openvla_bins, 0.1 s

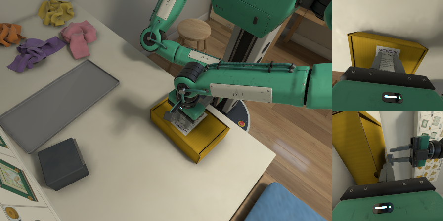R 124 -11 756, -72 62 -32, -4 -49 -87, 0. L 55 37 704, -4 56 83, -69 -62 38, 34. Base. Camera 710, 5 -55 -83

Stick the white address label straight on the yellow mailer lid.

128 128 128 128 128 128 0 127 131 132 128 128 128 79 128 128 128
